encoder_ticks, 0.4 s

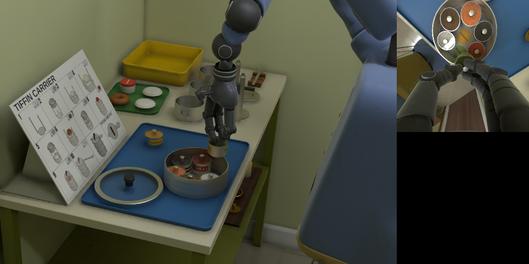R joints 131 23 -112 137 -60 22 -126, 485 -32 138, 0 -1 -100, 85 -53 0, 0, tips 0 -11 177, 15 11 178, -15 9 178. Torso joints 556. Camera -229 1413 1011, 42 -77 -47, -86 -50 6
3535,2309,774,3604,1361,2304,620,0,0,-11,177,15,11,178,-15,9,178,556

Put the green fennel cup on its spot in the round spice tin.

3529,2283,787,3601,1373,2296,608,0,0,-8,175,15,8,177,-15,6,177,556
